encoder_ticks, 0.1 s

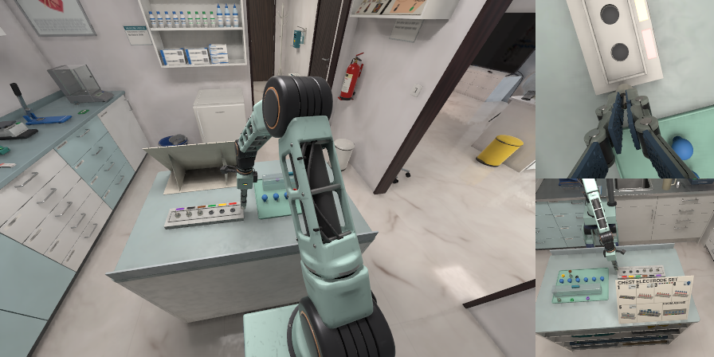R joints -6 40 10 97 1 41 -76, 536 149 947, 0 12 -99, 100 -2 -1, 7. Torso joints 430. Base. Camera 2 122 1572, 72 -11 -68, -16 -99 0
1983,2507,2157,3155,2057,2519,1179,7,430,0,0,2048

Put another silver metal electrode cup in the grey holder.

1932,2525,2166,3118,2073,2523,1222,0,430,0,0,2048
